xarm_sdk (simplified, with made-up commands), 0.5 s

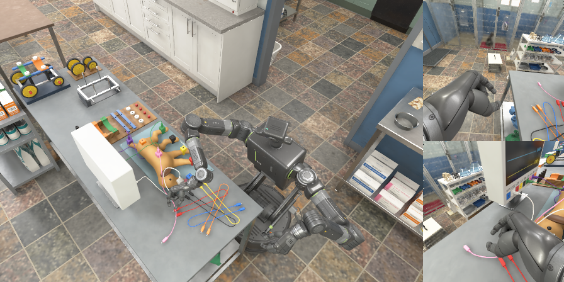R 657 -136 132, 62 30 -72, 44 -90 0, 9, tips 14 30 124, 15 64 126, 6 43 74, -10 40 66, -21 39 60. L 502 303 251, 23 -62 -75, -94 -34 -1, 9, tips 15 -30 124, 15 -64 125, 6 -43 74, -10 -40 66, -22 -39 60. Base. Camera 1024 460 1446, -46 -45 -76, -74 67 5
right.set_servo_cartesian([657.3, -136.0, 131.6, 179.7, -43.6, 26.3])
right.set_gripper_position(81)
right.move_thumb(14.4, 29.5, 124.5)
right.move_index(15.3, 64.0, 125.5)
right.move_middle(6.4, 43.3, 74.0)
right.move_ring(-9.7, 40.1, 65.8)
right.move_little(-21.4, 39.2, 59.6)
left.set_servo_cartesian([501.9, 302.5, 250.7, -179.5, -41.7, -70.4])
left.set_gripper_position(80)
left.move_thumb(15.0, -29.6, 124.5)
left.move_index(15.2, -64.0, 125.3)
left.move_middle(6.2, -43.3, 74.4)
left.move_ring(-9.8, -40.0, 66.1)
left.move_little(-21.5, -39.0, 59.9)
base.move(0.0, 0.0, 0.0)

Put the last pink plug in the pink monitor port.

right.set_servo_cartesian([723.5, -68.5, 66.9, 179.7, -44.5, 7.2])
right.move_thumb(14.6, 29.6, 124.5)
right.move_index(14.4, 64.3, 125.1)
right.move_middle(6.4, 43.8, 73.6)
right.move_ring(-9.7, 40.0, 65.4)
right.move_little(-20.7, 39.2, 59.1)
left.set_servo_cartesian([501.8, 302.8, 250.8, -179.4, -41.7, -70.5])
left.set_gripper_position(85)
left.move_thumb(15.3, -29.0, 124.7)
left.move_index(15.3, -64.9, 125.4)
left.move_middle(6.2, -43.3, 74.5)
left.move_ring(-9.9, -40.1, 66.4)
left.move_little(-21.3, -39.0, 60.2)
base.move(0.0, -0.1, 0.0)
